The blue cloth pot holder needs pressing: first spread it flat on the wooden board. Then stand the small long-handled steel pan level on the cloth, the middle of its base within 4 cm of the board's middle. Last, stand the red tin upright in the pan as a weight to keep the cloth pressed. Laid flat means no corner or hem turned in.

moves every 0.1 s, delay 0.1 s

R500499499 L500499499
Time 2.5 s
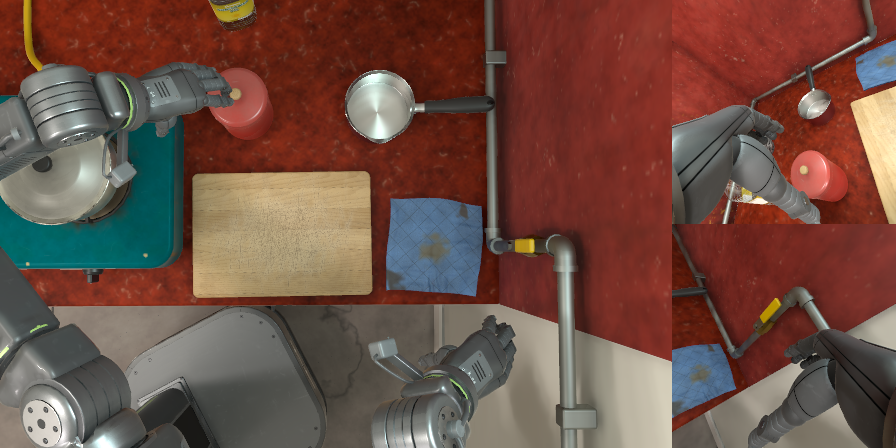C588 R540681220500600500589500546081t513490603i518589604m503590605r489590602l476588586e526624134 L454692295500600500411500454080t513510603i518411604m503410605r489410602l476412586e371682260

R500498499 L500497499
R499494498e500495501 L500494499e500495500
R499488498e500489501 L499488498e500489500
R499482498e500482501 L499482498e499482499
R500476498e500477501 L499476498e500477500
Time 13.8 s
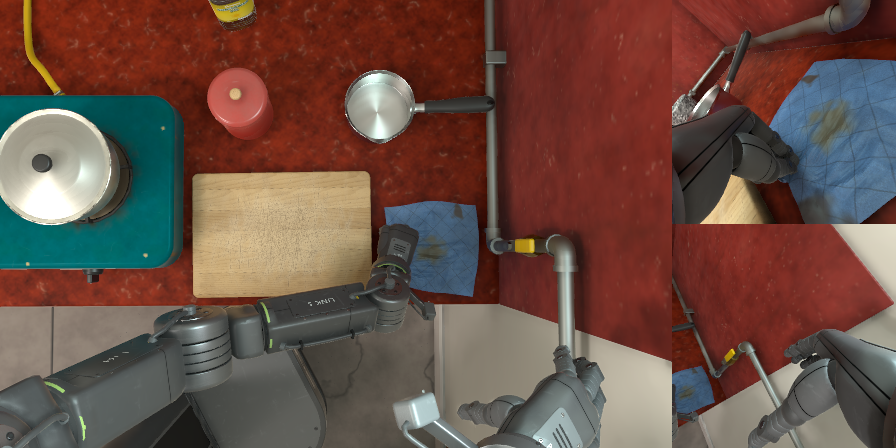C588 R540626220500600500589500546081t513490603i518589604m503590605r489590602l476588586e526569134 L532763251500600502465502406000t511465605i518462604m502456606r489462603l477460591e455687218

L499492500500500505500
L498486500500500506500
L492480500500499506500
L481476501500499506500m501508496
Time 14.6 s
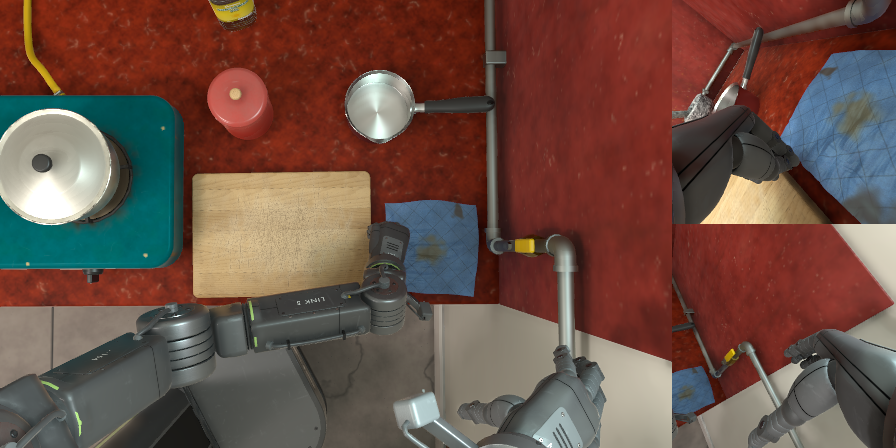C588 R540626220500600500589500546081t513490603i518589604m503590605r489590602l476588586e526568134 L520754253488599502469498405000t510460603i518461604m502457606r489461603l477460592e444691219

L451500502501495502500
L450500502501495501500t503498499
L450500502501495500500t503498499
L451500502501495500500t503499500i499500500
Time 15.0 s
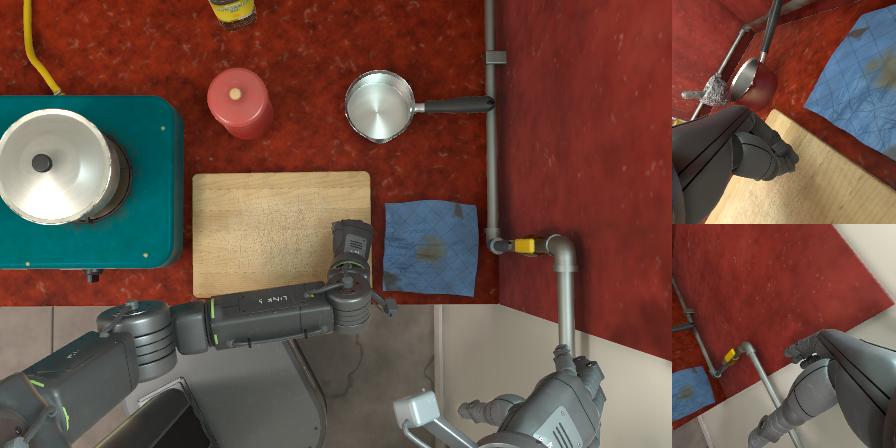C588 R540626220500600500589500546081t513490603i518589604m503590605r489590602l476588586e526568134 L505754253487599502473498404000t510463604i518459605m503457606r489458603l477456591e429694219

L451500502500495500500t503498500i499501500
L451501502500495499500t502499500i500501500e459501487
L451501502501496498500i501500500e457499485
L451501502501497497500e456497480
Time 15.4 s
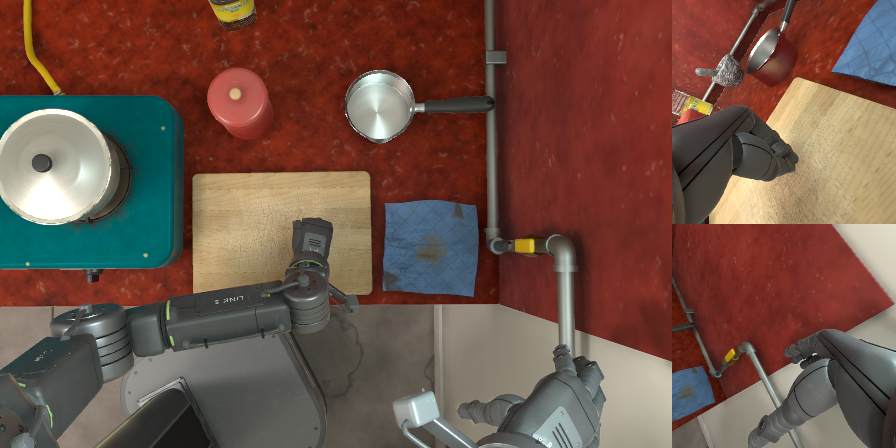C588 R540626220500600500589500546081t513490603i518589604m503590605r489590602l476588586e526569134 L487754254488599501479499402000t510463604i518459605m503457606r489458603l477456591e414694216

L450500502501498496500t502500500e455493481
L450500502500499496500t502501500i500499501e455490485
L450500502500500496500
L451501502501500496500t502500499
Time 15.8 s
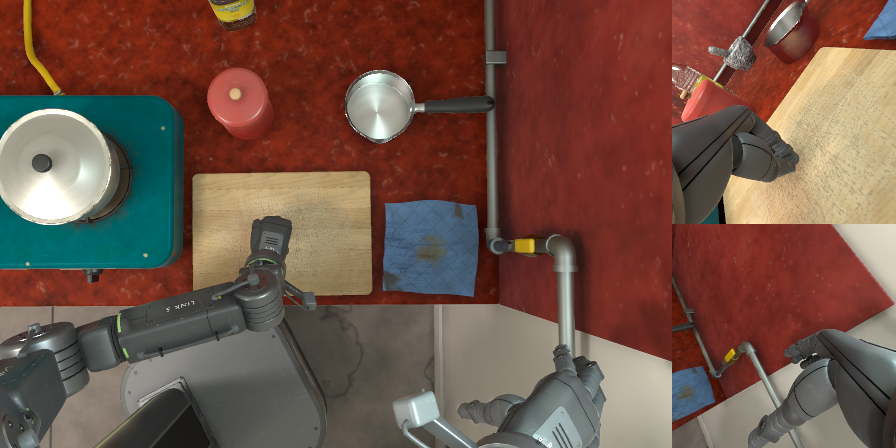C588 R540626220500600500589500546081t513490603i518589604m503590605r489590602l476588586e526569134 L471754255493600501481500402000t510464604i518459605m503457606r489458603l477456591e398691210

L451503501501500496500t502496499i500501500
L452505500501500496500t502496499
L456506500500500497500
L465506499500500496500t501498499
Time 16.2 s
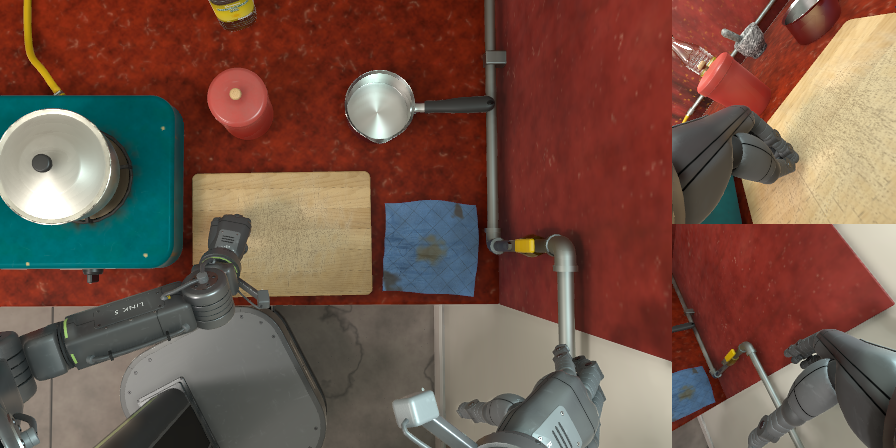C588 R540626220500600500589500546081t513490603i518589604m503590605r489590602l476588586e526569134 L457756256497600502481501402000t511463604i519458605m503457606r489458603l477456591e384685208

L476504499t501499500i499500500
L487502499
Li500501500
L498500499t502498499
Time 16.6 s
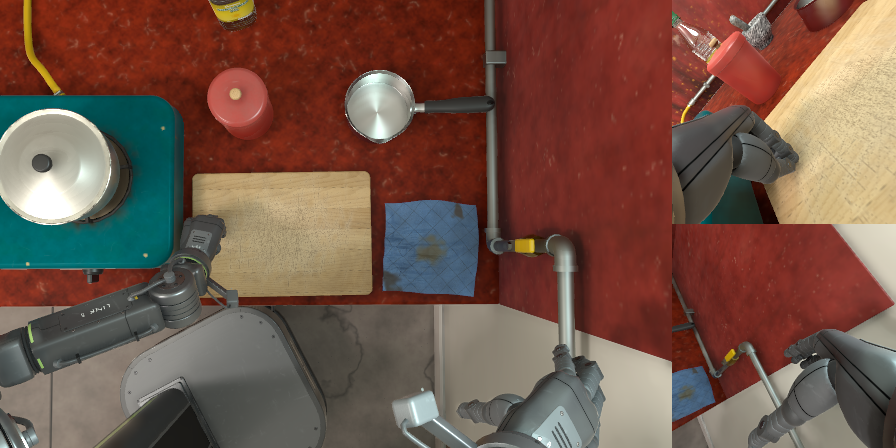C588 R540626220500600500589500546081t513490603i518589604m503590605r489590602l476588586e526569134 L449757256500600502481502402000t510463604i518458605m503457606r489458603l477456591e380682207

hold
hold
Lt501497499
hold
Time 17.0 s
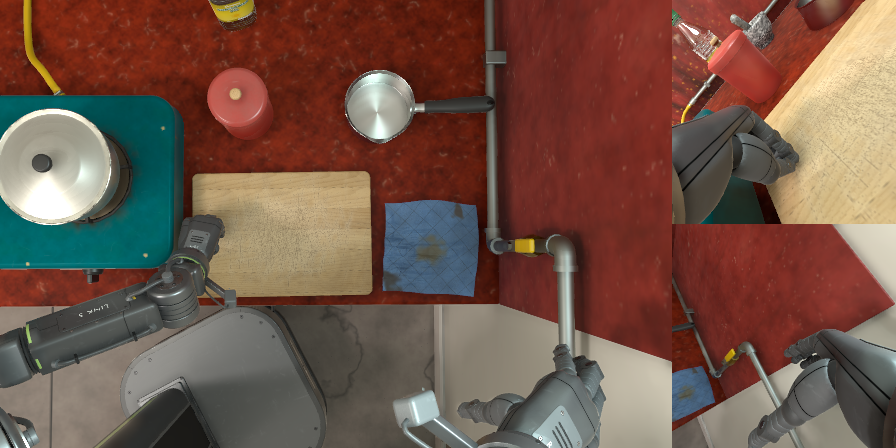C588 R540626220500600500589500546081t513490603i518589604m503590605r489590602l476588586e526569134 L449757256500600502481502402000t511463604i519458605m503457606r489458603l477456591e380682207

L500500498
hold
hold
L500499499
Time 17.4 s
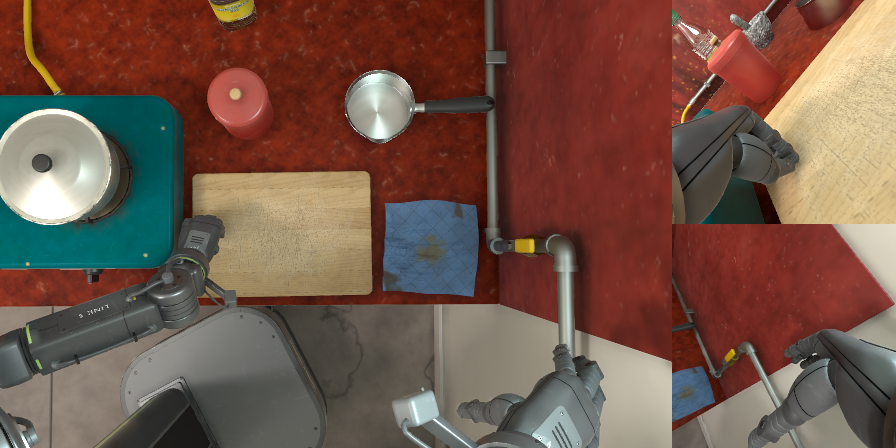C588 R540626220500600500589500546081t513490603i518589604m503590605r489590602l476588586e526569134 L449757256500600502481502402000t511463603i519458605m503457606r489458603l477456591e380682207

hold
hold
L505495499t501500500i500499500m500500499r500498500l500498501e501500505
L512490499t501509501i500491501m500494499r500493500l498492502
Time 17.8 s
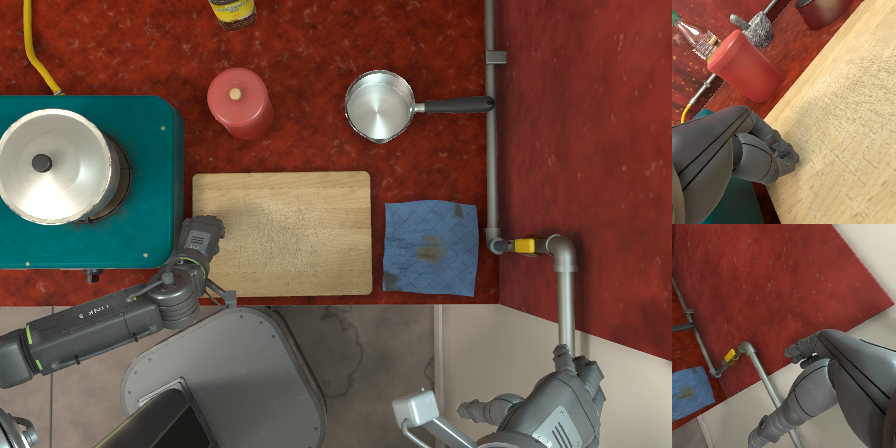C588 R540626220500600500589500546081t513490603i518589604m503590605r489590602l476588586e526569134 L449757256500600502481502402000t511463603i519458605m503457606r489457603l477456591e380682207

L524484499500501500500t501519501i501482501m500485500r500485500l499483501
L535481498t501522501i501482501m500482500r500483500l501483500
L548484497500502500500t501515500i499486500l501487499
L557489496500502500500i499492499m500492500r500491500l501493499
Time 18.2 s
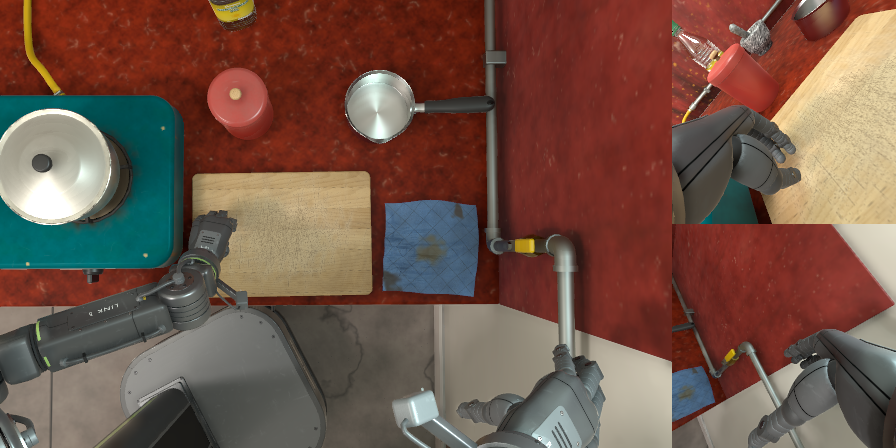C588 R540626221500600500589500546081t513490603i518589604m503590605r489590602l476588586e526569134 L458752255500600502480502402027t512481605i520441606m503442606r489442603l476439593e386685209

L563494496500502499500
L565497495500502499500i499499499e554520506
L565498494500503500500e556517507
L565499494e558514506
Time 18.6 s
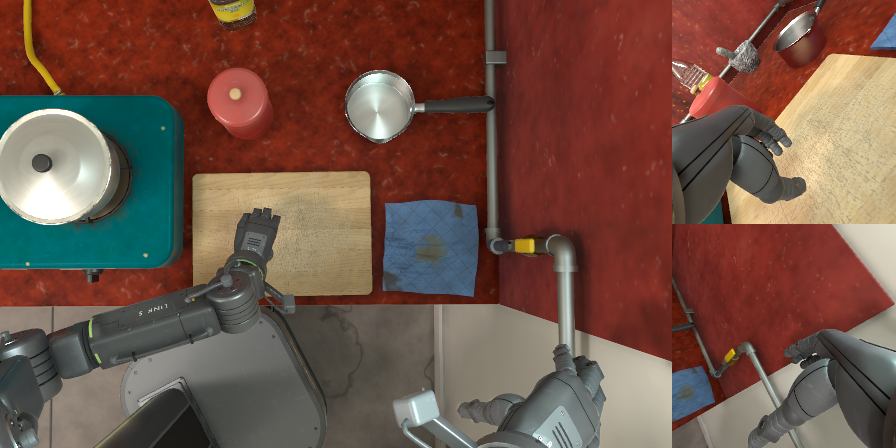C588 R540626220500600500589500546081t513490603i518589604m503590605r489590602l476588586e526569134 L478751254500600502478502402036t512485604i518436605m503437606r489436603l477435592e403692211

L566499495500503500500e560510505
L566499495e561506504
L566499495500502499500
L566500494500502499500
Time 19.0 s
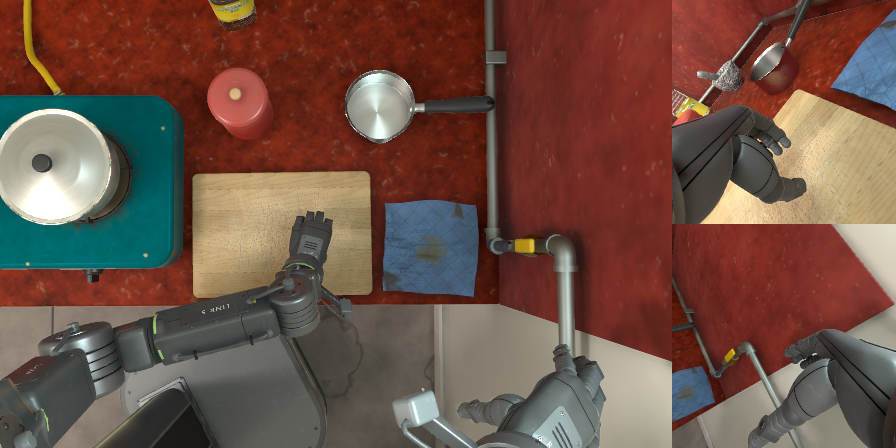C588 R540626220500600500589500546081t513490603i518589604m503590605r489590602l476588586e526569134 L503751253499600502475502403036t512486604i518437605m503437606r489436603l477435592e424695212

L565501494500502499500
L563503495500503499500
L554512495
L542522496
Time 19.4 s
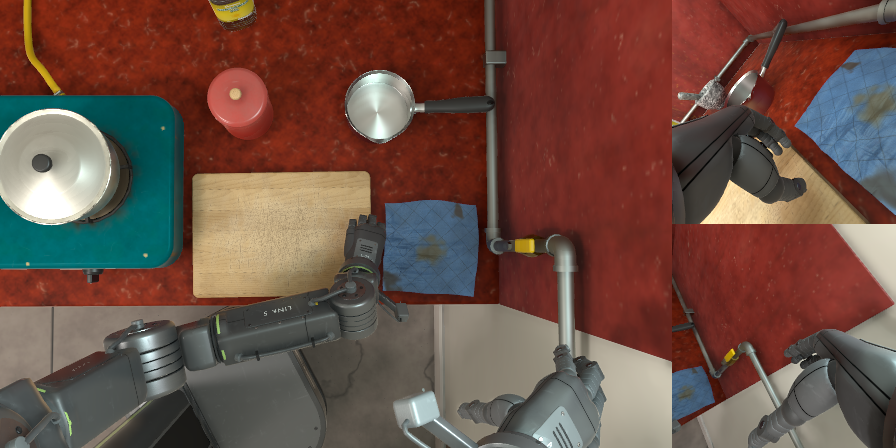C588 R540626220500600500589500546081t513490603i518589604m503590605r489590602l476588586e526569134 L522752251500600502473502404036t512486604i518437605m503437606r489436603l477434592e444692213

L526525497500502500500e537485509
L512523498e524488512
L503519500
L499515501
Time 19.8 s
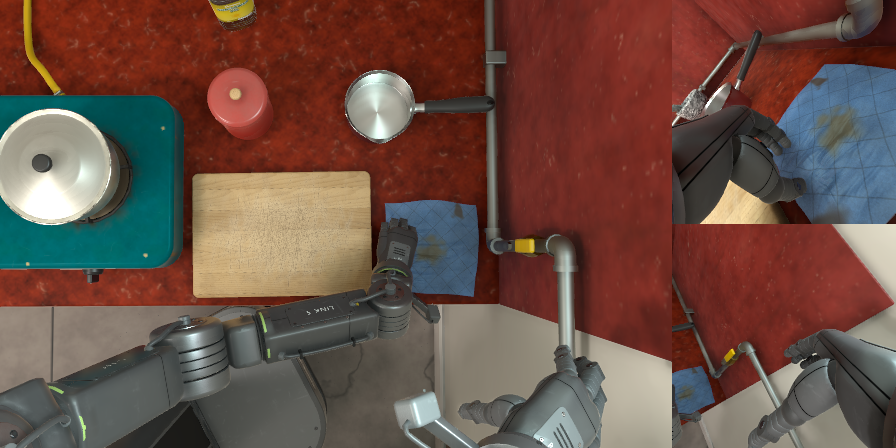C588 R540626220500600500589500546081t513490603i518589604m503590605r489590602l476588586e526568134 L531760250500600502471502404036t512486604i518437605m503437606r489436603l477434592e455688216

hold
hold
L499501499
Lt501499500
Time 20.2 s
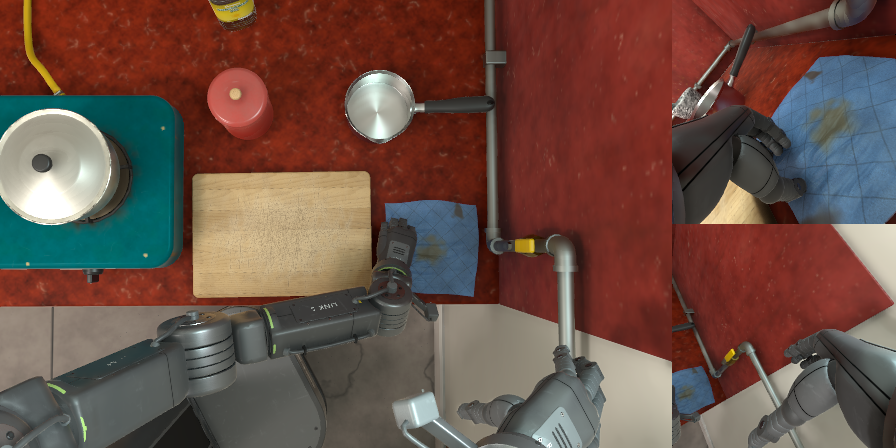C588 R540626220500600500589500546081t513490603i518589604m503590605r489590602l476588586e526568134 L531763251500600502471502404036t512486604i518437605m503437606r489436603l477434592e456687216

Lm501500499
hold
Lt501495500i500504500m500505500r500506500l500504500
Lm500504500
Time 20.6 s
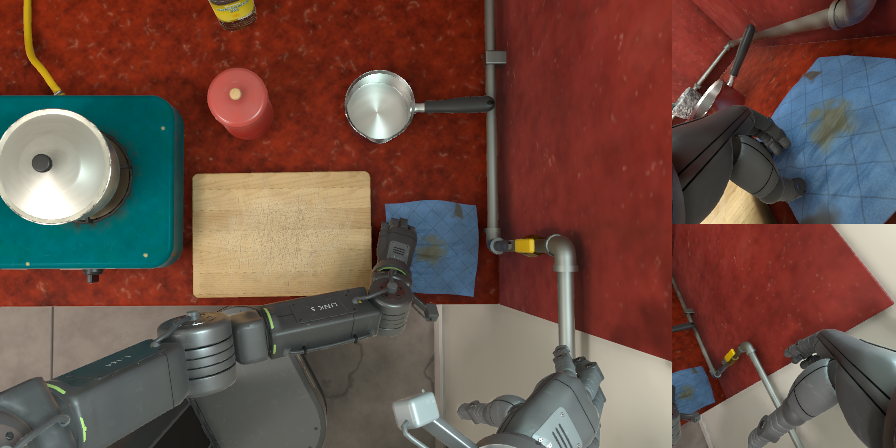C588 R540626220500600500589500546081t513490603i518589604m503590605r489590602l476588586e526569134 L531763251500600502471502404035t512485604i517437605m504437605r489437603l477435592e456687216

Li500504500m500504500r500506500l500505500
Lt500496500i500504500m500505500r500506499l500505500
Lt500496500i500504500r500506500l500505500
Lt500496500i500504500m500504500r500506500l500505500
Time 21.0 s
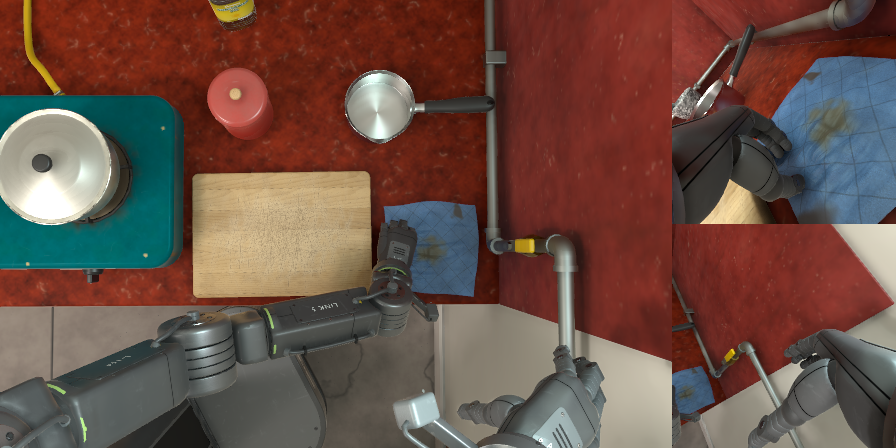C588 R540626220500600500589500546081t513490603i518589604m503590605r489590602l476588586e526569134 L531763250500600502471502404026t512481604i517442605m503443605r489444602l476441592e456687216

Lt500496500i500504500m500504500r500505500l501506500
Lt500496500i500504500m500504500r500506500l501506500
Lt500495500i500505500m500504500r500506500l500506500
Lt500495500i500505500m500504500r500506500l500505500
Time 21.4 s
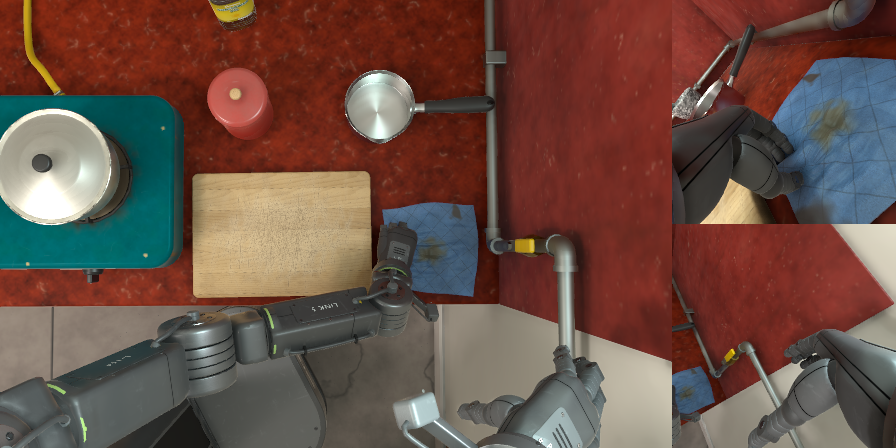C588 R540626220500600500589500546081t513490603i518589604m503590605r489590602l476588586e526568134 L531763250500600502471502404017t512477604i517447605m503448605r489452603l477449592e456687216

Lt500495500i500505500m500504500r500506500l500506500
Lt500495500i500505500m500504500r500506500l500506500
Lt501495500i500505500m500504500r500506500l500506500
Lt501494500i500505500m500504500l500506500
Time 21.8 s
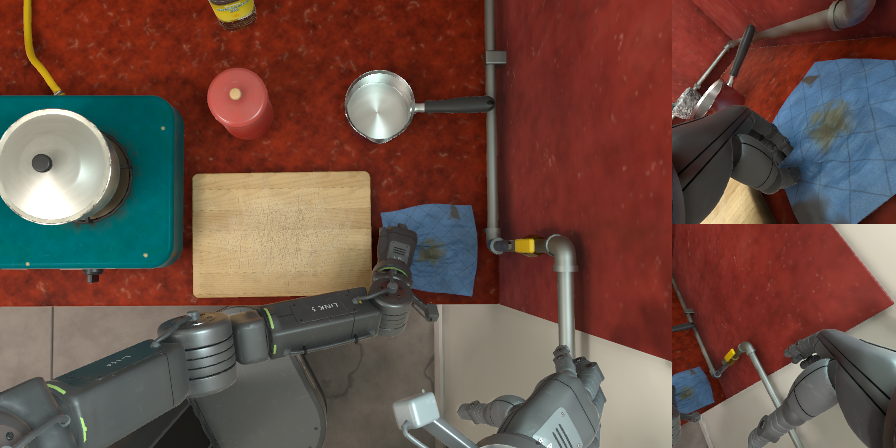C588 R540626220500600500589500546081t513490603i518589604m503590605r489590602l476588586e526568134 L531763250500600502471502404007t512472605i517452606m503453605r489459603l476456592e456687216

Lt500494500i500506500m500505500
Lt500494500i500506499m500505500
Lt500492499i500507498m500505500
Lt500497499i500507498m500506499
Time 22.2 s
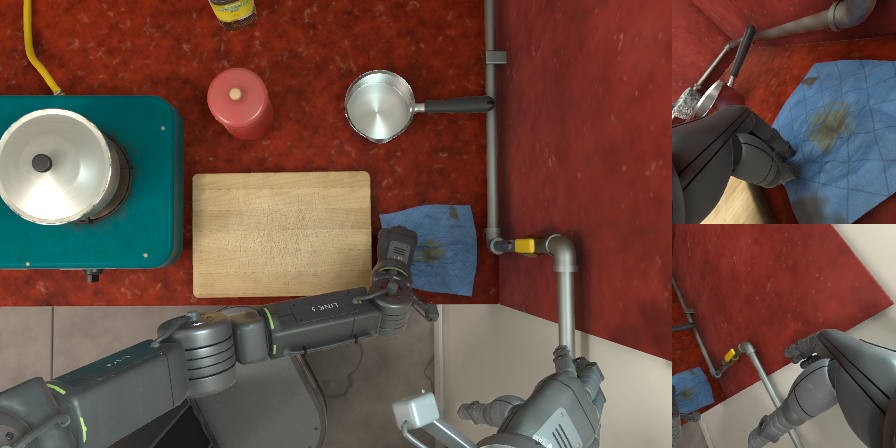C588 R540626220500600500589500546081t513490603i518589604m503590605r489590602l476588586e526568134 L531763251500600502471502404002t512470606i518456606m503456606r489462603l476460592e456687216

Lt501490497i500505498m500503498
Lt502481494i499509497m501505497
Lt503473489i498513494m501507496
Lt503471488i498514494
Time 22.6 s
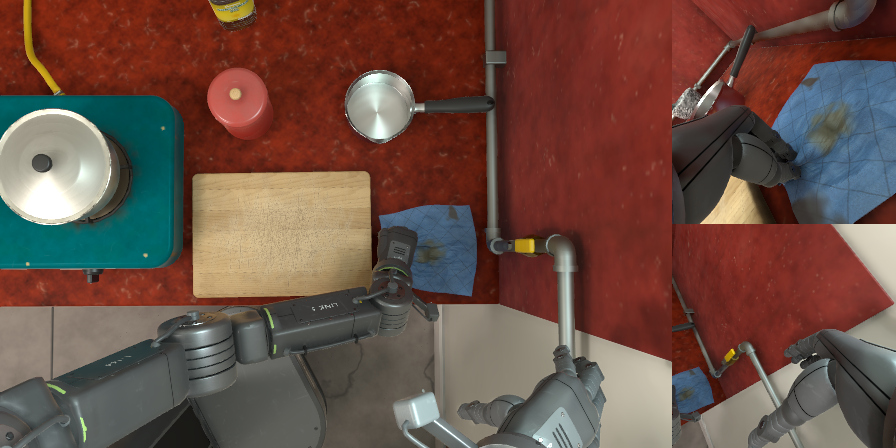C588 R540626220500600500589500546081t513490603i518589604m503590605r489590602l476588586e526569134 L531763251500600502471502404001t513470606i518457606m503457606r489462603l476460592e456687216

hold
Lt503472488
Lm501508496
hold
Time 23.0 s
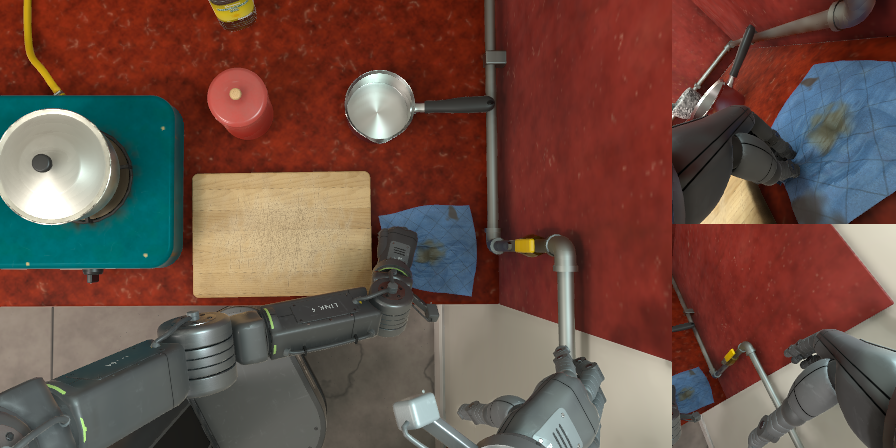C588 R540626220500600500589500546081t513490603i518589604m503590605r489590602l476588586e526569134 L531763250500600502471502404000t512469606i517456606m503457606r489462603l476460592e456687216

hold
hold
hold
hold
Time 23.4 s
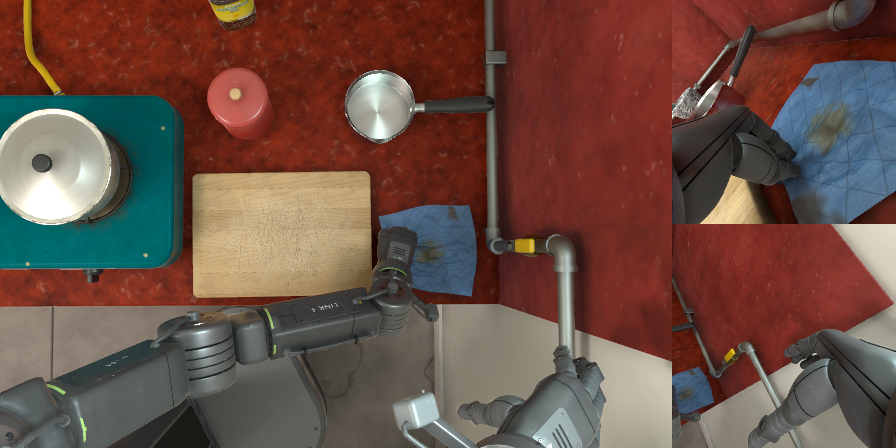C588 R540626220500600500589500546081t513490603i518589604m503590605r489590602l476588586e526569134 L531763250500600502471502404000t512469606i517456606m504457606r489462603l476460592e456687216

hold
hold
hold
hold
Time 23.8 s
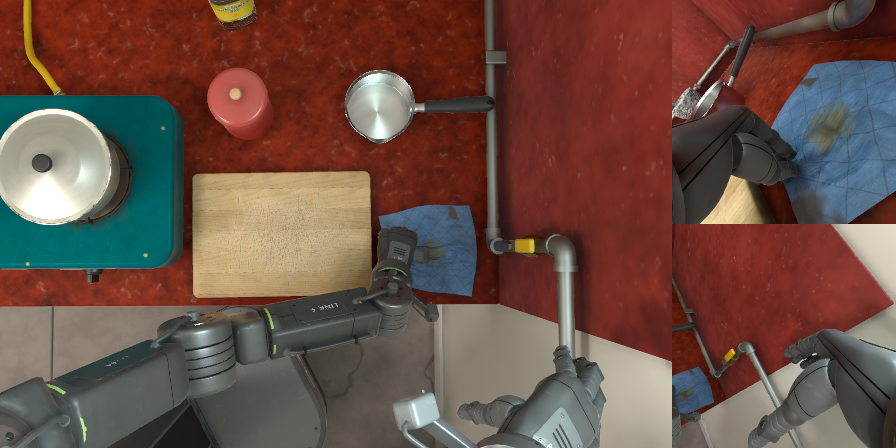C588 R540626220500600500589500546081t513490603i518589604m503590605r489590602l476588586e526569134 L531763250500600502471502404000t512469606i517456606m504457606r489462603l476460592e456687216

hold
hold
L498501500
L498498500
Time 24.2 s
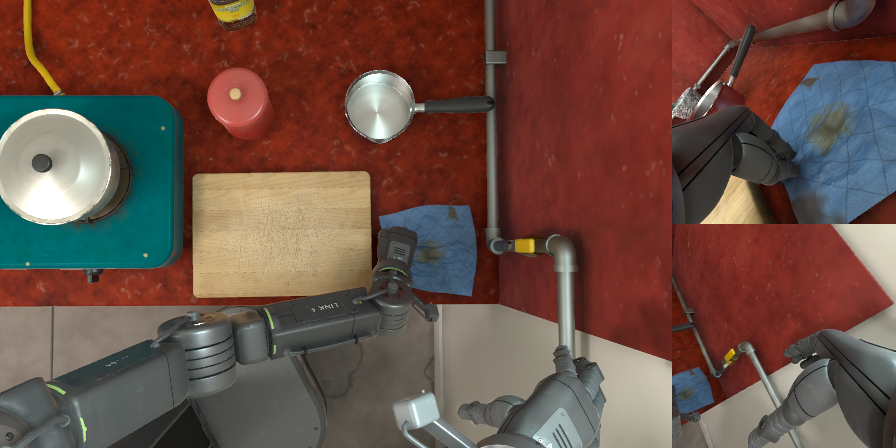C588 R540626220500600500589500546081t513490603i518589604m503590605r489590602l476588586e526569134 L531763250500600502471502404000t512469606i517456606m504457606r489462603l476460592e456687216

L498495500
L498491500
L497487500500500502500
L497482499500500505500
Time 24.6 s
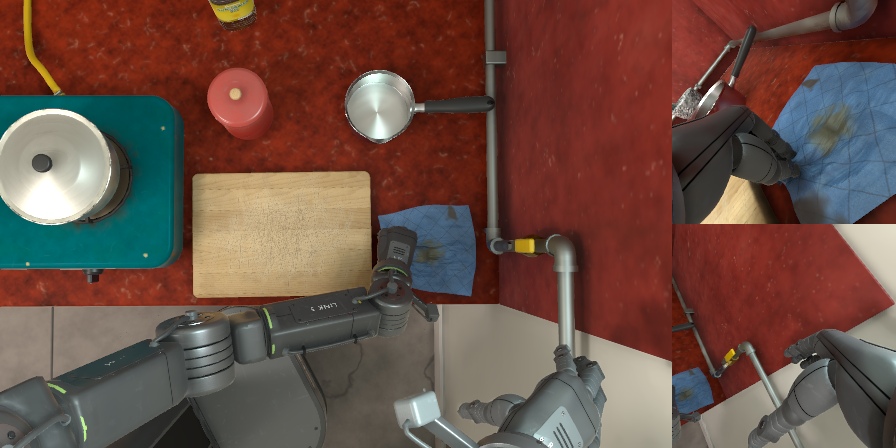C588 R540626220500600500589500546081t513490603i518589604m503590605r489590602l476588586e526568134 L531761251499600502471501404000t512469606i517456606m504457606r489462603l476460592e454688216

L496481499500500507500
L495482499500500508500
L496486499500500506500
L497491499500500504500
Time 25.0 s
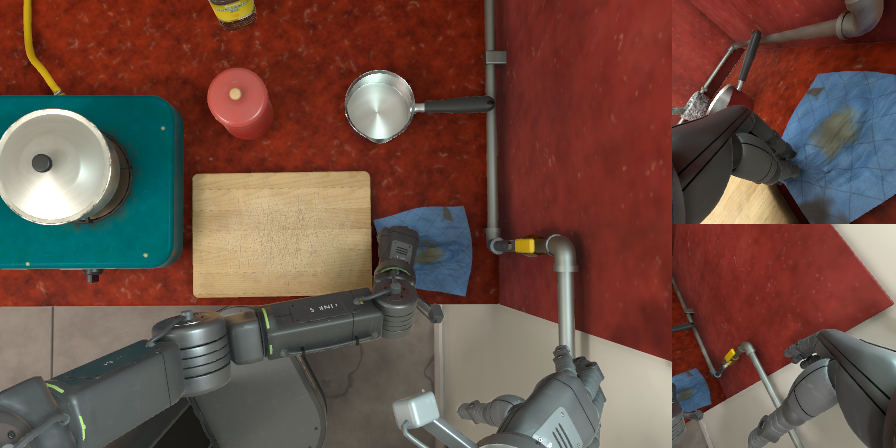C588 R540626220500600500589500546081t513490603i518589604m503590605r489590602l476588586e526568134 L530755251492600502471499404000t512469606i517456606m504457606r489462603l476460592e454688216

hold
hold
hold
hold
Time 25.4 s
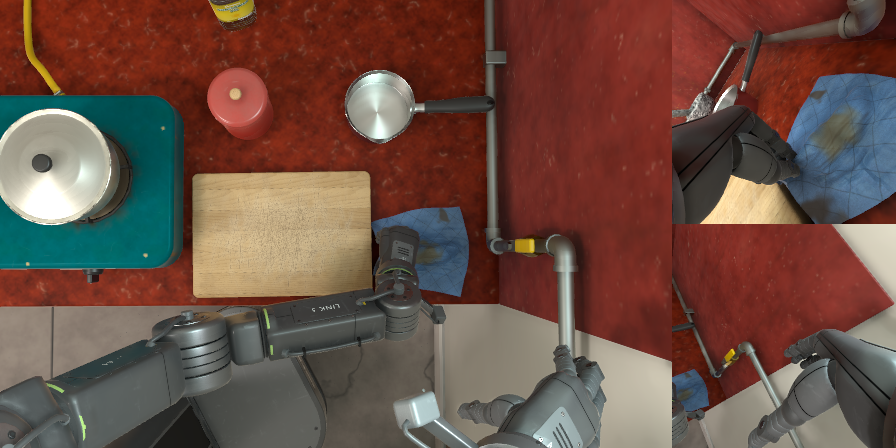C588 R540626220500600500589500546081t513490603i518589604m503590605r489590602l476588586e526568134 L529754250490599502471499404000t512469606i517456606m504457606r489462603l476460592e454688216

hold
hold
L499499500
hold
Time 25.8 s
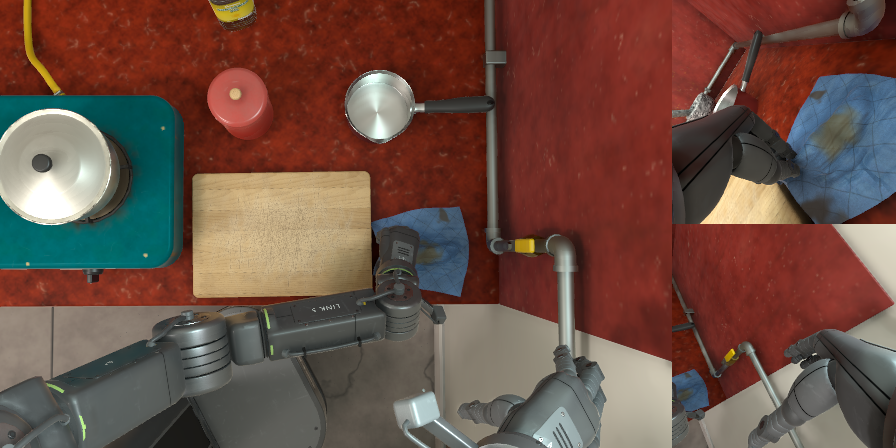C588 R540626220500600500589500546081t513490603i518589604m503590605r489590602l476588586e526568134 L529754250490599502471499404000t512469606i517456606m504457606r489462603l476460592e454688216

hold
L493499501
L485499501
L476499501
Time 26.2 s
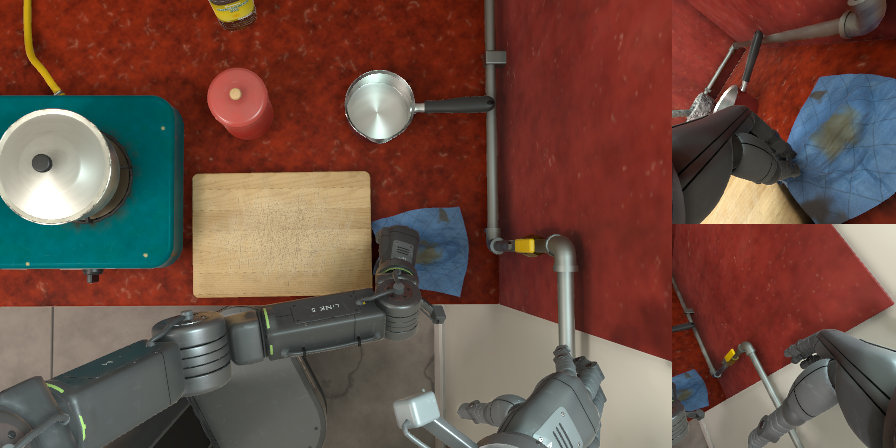C588 R540626220500600500589500546081t513490603i518589604m503590605r489590602l476588586e526568134 L528754251490599502471499404000t512469606i517456606m504457606r489462603l476460592e452689216

L469498501
L461498502
L456498503
L451499503
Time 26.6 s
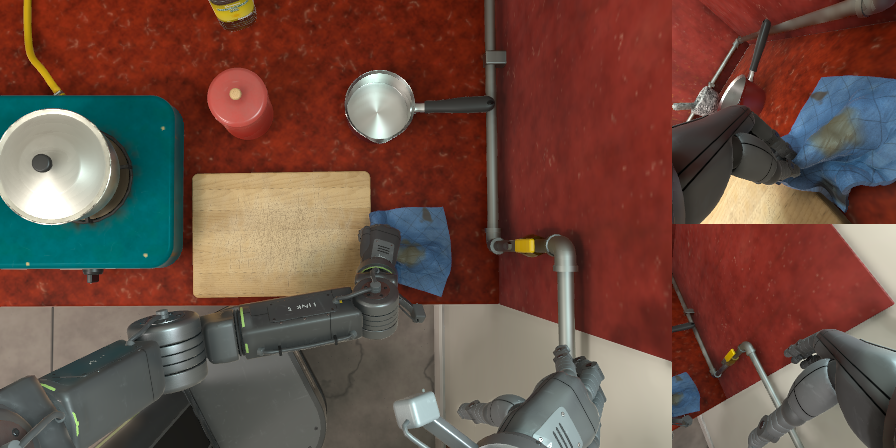C588 R540626220500600500589500546081t513490603i518589604m503590605r489590602l476588586e526568134 L516753252490599502471499404000t512469606i517456606m504457606r489462603l476460592e439693216

L450499503500499500500e451506504
L449500503500499499500
L449501503500498498500
L449501503500497498500
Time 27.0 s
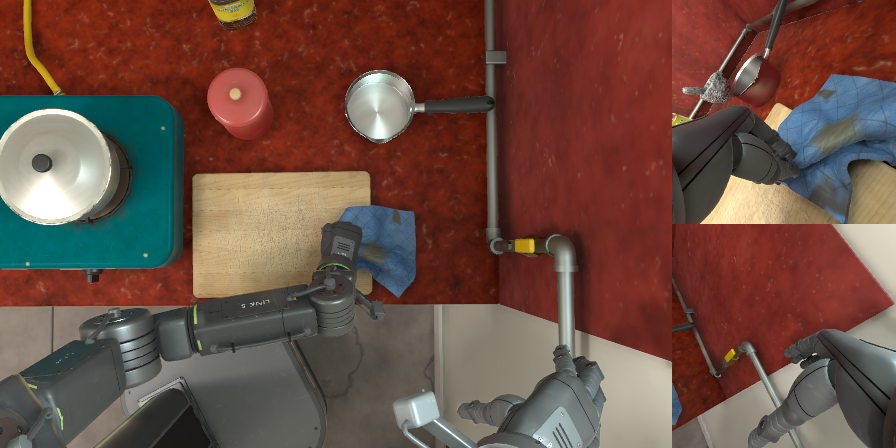C588 R540626220500600500589500546081t513490603i518589604m503590605r489590602l476588586e526569134 L501753253491600501471499404000t512469606i517456606m504457606r489462603l476460592e422695217

L449501503501497497500
L449500503501497497500
L449501503501497497500
L450500503500497498500
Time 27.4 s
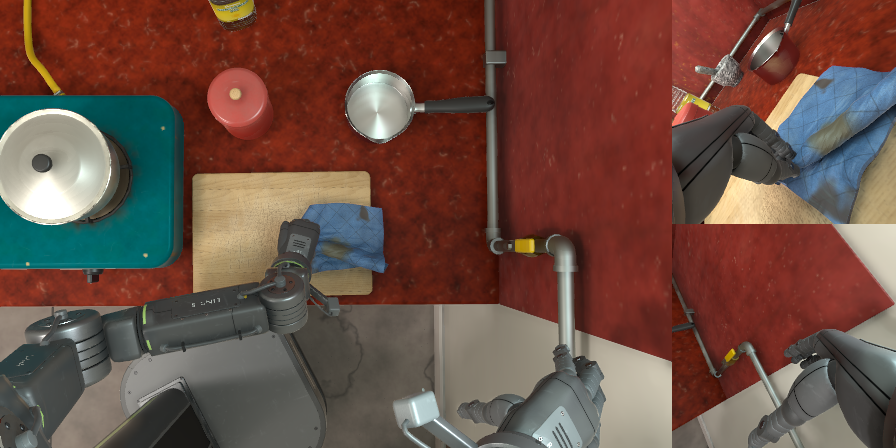C588 R540626220500600500589500546081t513490603i518589604m503590605r489590602l476588586e526569134 L485754254494600502474500403000t512469606i517456606m504457606r489462603l476460592e406693215

L449501503500497498500e456485500
L450501503500497498500e457483500
L449502502500497497500e458481499
L450504502501497497500e460481496
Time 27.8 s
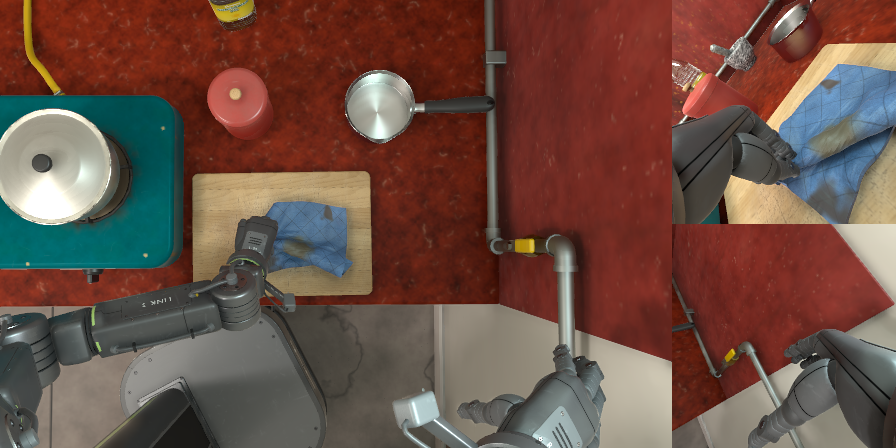C588 R540626220500600500589500546081t513490603i518589604m503590605r489590602l476588586e526569134 L468754255497600501478501402000t512469606i517456606m504457606r489462603l476460592e391687215

L452505500501497497500
L459506500
L469505499
L481504499
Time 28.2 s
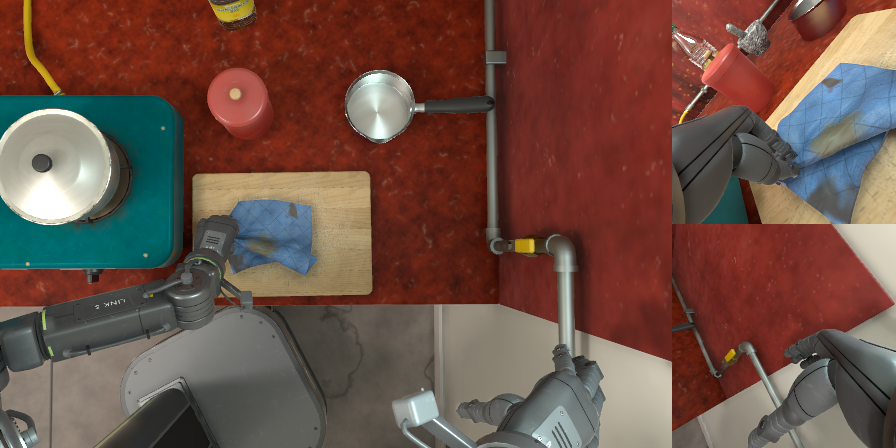C588 R540626220500600500589500546081t513490603i518589604m503590605r489590602l476588586e526569134 L453756256500600502481502402000t512469606i517456606m504457606r489462603l476460592e380682213

hold
hold
hold
hold
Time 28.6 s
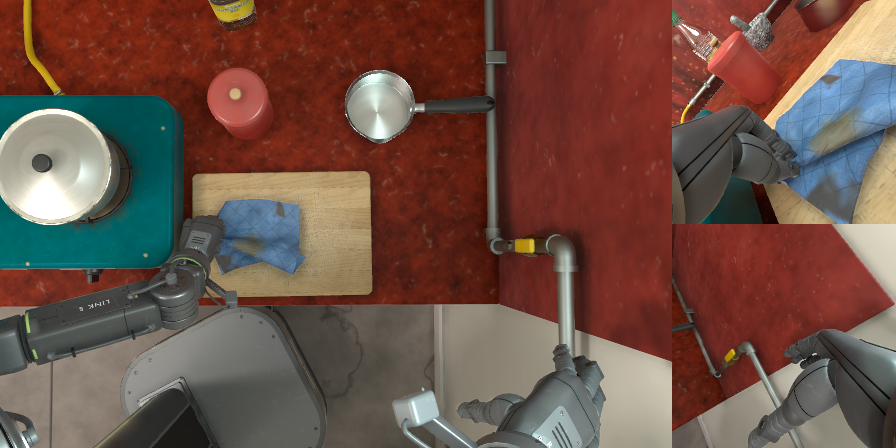C588 R540626221500600500589500546081t513490603i518589604m503590605r489590602l476588586e526569134 L450757256500600502481502402000t512469606i517456606m504457606r489462603l476460592e379681213

Lt503476490i499512495m500506497r500498500l500498500
L499500499t501491496i500500499m499496499r500491501l498491501
Lt501509499i500488501m500488500r498480500l498477501
Lt501516499i500484500m500485500r500482500l500478500
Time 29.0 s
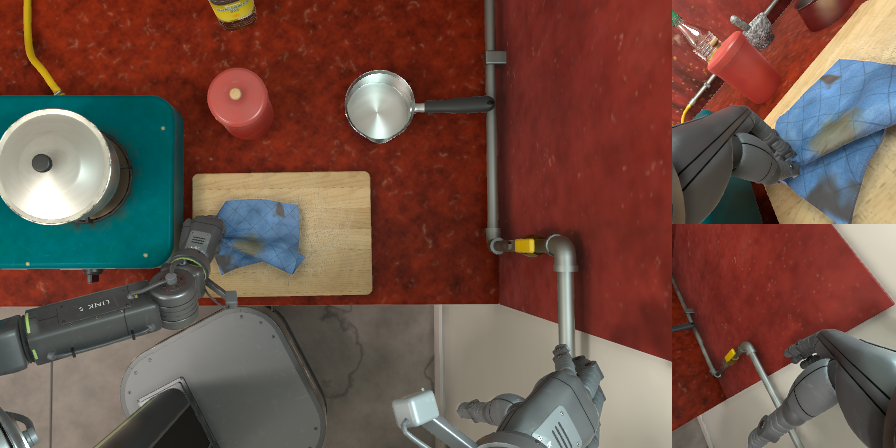C588 R540626220500600500589500546081t513490603i518589604m503590605r489590602l476588586e526569134 L449757256500600502481502402004t512469605i517452606m503452605r489453603l475451593e379681213

Lt501518499i500483498m500487499r501488499
Lt500510500i500490499m500490500r501492499l502495499
Li500496499m500495500l501498499
Lr500496500
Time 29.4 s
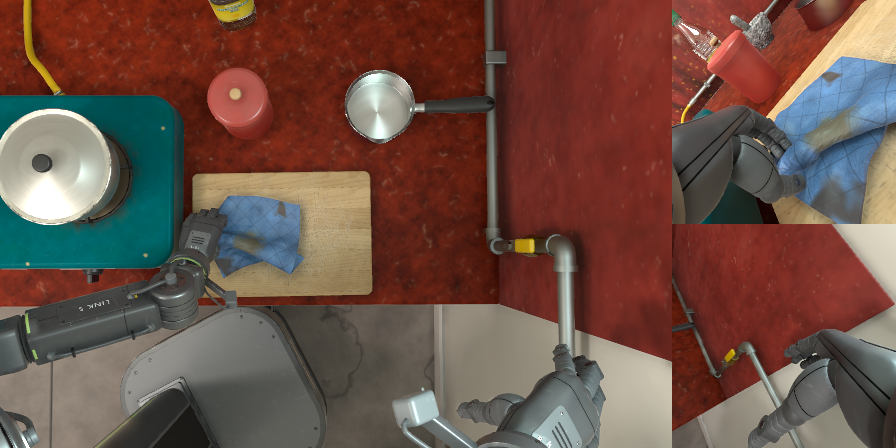C588 R540626221500600500589500546081t513490603i518589604m503590605r489590602l476588586e526569134 L449757256500600502481502402034t513485604i517437605m503438605r489440602l476436592e379681213

Lt500499500
hold
hold
hold
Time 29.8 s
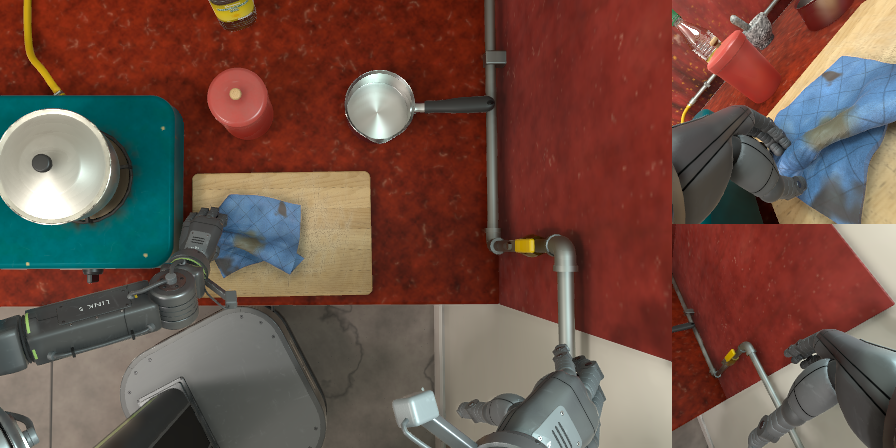C588 R540626221500600500589500546081t513490603i518589604m503590605r489590602l476588586e526569134 L449757256500600502481502402034t513484604i517437605m503437605r489437602l476435592e379681213

hold
hold
hold
hold
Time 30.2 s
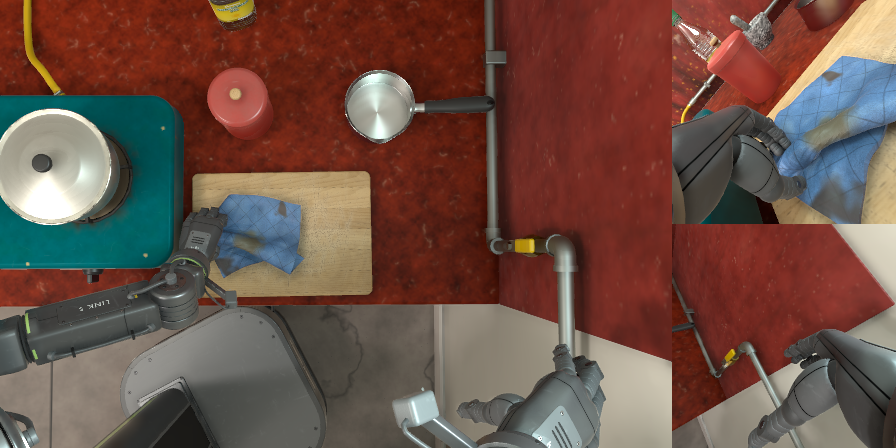C588 R540626220500600500589500546081t513490603i518589604m503590605r489590602l476588586e526569134 L449757256500600502481502402034t513484604i517437605m503437605r489437602l476435592e379681213

L500495499
L500488499500501500500
L501480500500502500500
L504473500500503500500
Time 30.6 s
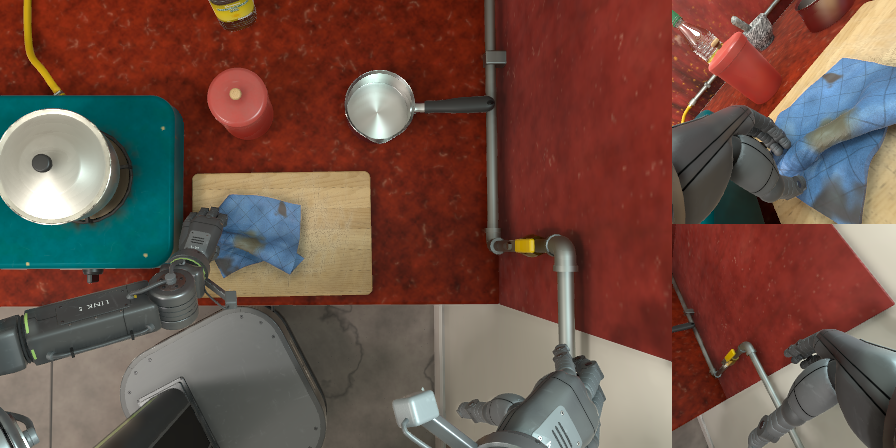C588 R540626221500600500589500546081t513490603i518589604m503590605r489590602l476588586e526569134 L450754256500600502480502402034t513484604i517437605m503437605r489437602l476435592e377680213

L511472502500504500500e497495513
L521478504500504500500e507502515
L529486506500504500500e517509515
L534494507500504500500e524514513
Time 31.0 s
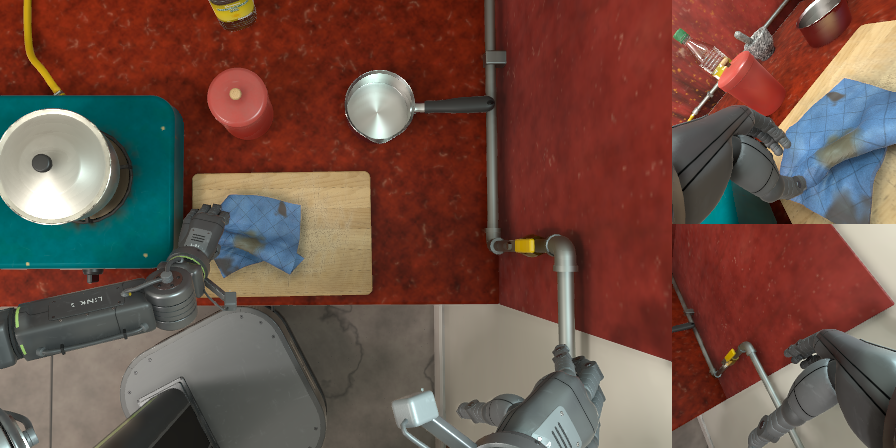C588 R540626220500600500589500546081t513490603i518589604m503590605r489590602l476588586e526569134 L454747257500600502476502403034t513484604i517437605m503437605r489437602l476435592e379680217

L536497508501504500500e527515512
L536499508501504500500e529514512
L536499507500504500500e529513511
L536499507500504500500e530513511
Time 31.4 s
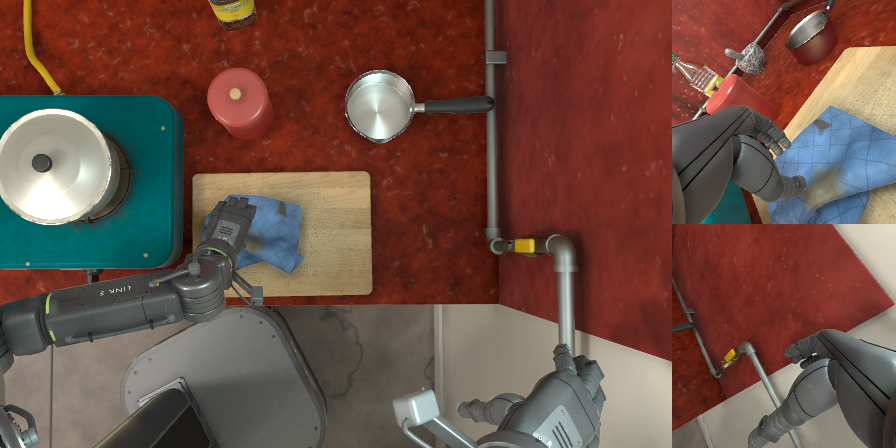C588 R540626221500600500589500546081t513490603i518589604m503590605r489590602l476588586e526569134 L466746260500600503472502404034t513484604i517437605m503437605r489437602l476435592e388684221

L534499507500504499500e528511510
L530499506e525509508
L521499504500502499500
L512499502
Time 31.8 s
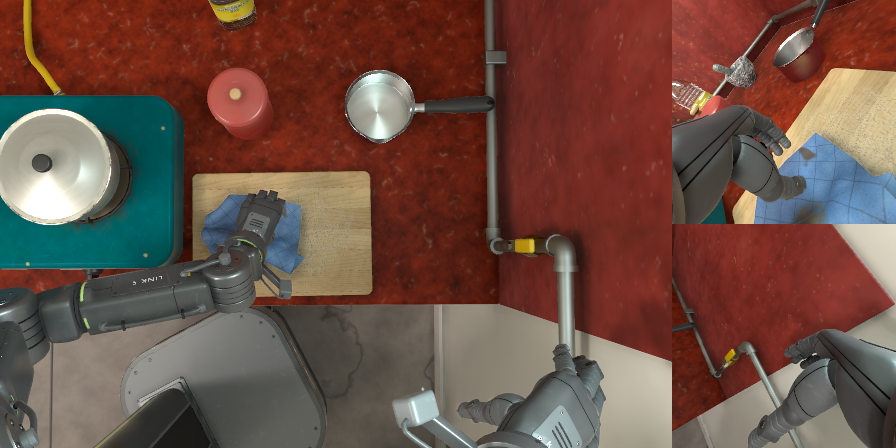C588 R540626221500600500589500546081t513490603i518589604m503590605r489590602l476588586e526569134 L477746262500600502468502405034t513484604i517437605m503437605r489437602l476435592e396688224

hold
hold
hold
L499504497501499500500
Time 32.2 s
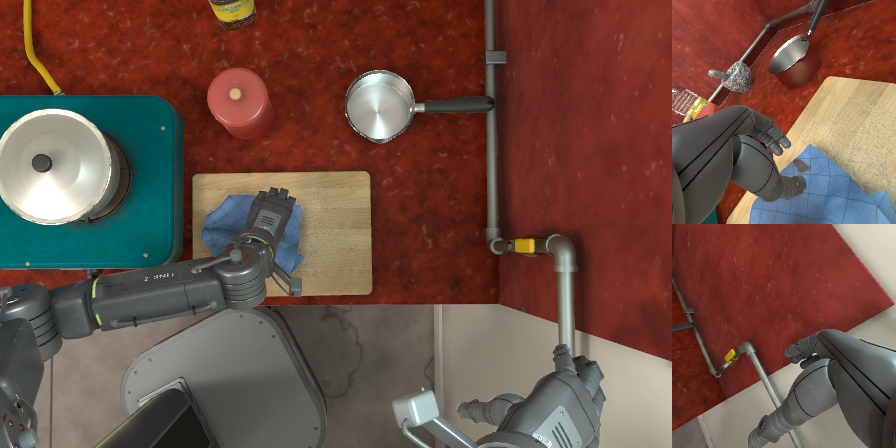C588 R540626220500600500589500546081t513490603i518589604m503590605r489590602l476588586e526569134 L479746263501600502467502405034t513484604i517437605m503437605r489437602l476435592e397688224

L498510495501498500500
L497518495500497500500
L498523495500496500500
L498523496500496500500
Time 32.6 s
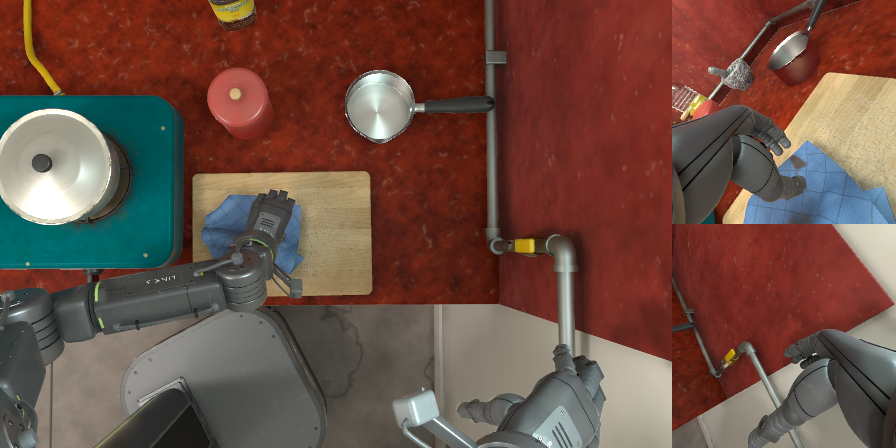C588 R540626220500600500589500546081t513490603i518589604m503590605r489590602l476588586e526569134 L478751261501600503470503405034t513484604i517437605m503437605r489437602l476435592e399689222

L499519497500497500500
L499515498500498500500
L500511500500498500500
L503507504500495500500
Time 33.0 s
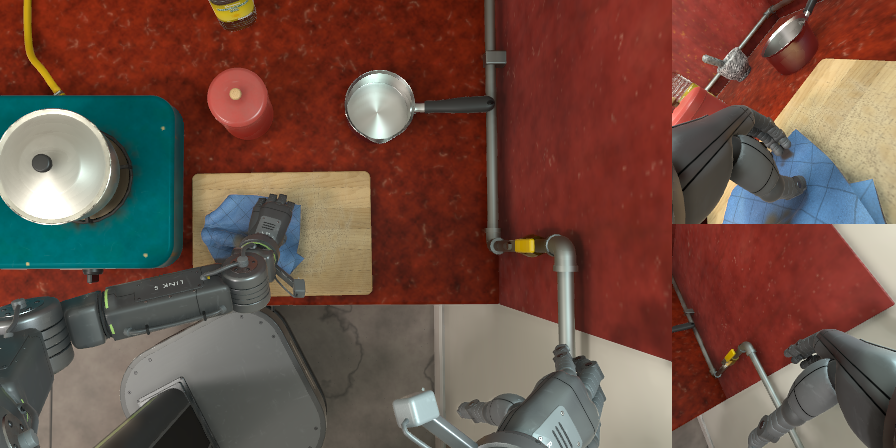C588 R540626220500600500589500546081t513490603i518589604m503590605r489590602l476588586e526569134 L478757261501600503473503404034t513484604i517437605m503437605r489437602l476435592e401690220

L507503508500493500500
L511501514500489500500
L515501519500486500500
L518501523501483500500
